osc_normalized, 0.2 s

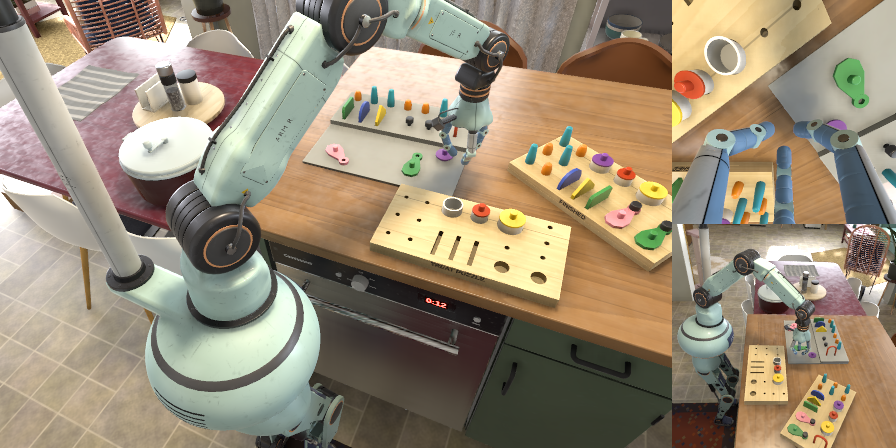R 510 -275 1022, 0 0 -100, 88 47 0, 26, tips 0 -21 146, 18 11 146, -18 11 146. Base. Camera -344 -430 1690, 59 35 -73, 45 -89 -6

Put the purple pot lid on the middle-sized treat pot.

[0.233, 0.169, -0.054, 0.000, 0.000, 0.061, 0.63, 0.000, 0.000, 0.000, 0.000, 0.000, 0.000, 0.000, 0.000, 0.000, 0.000, 0.000, 0.000]
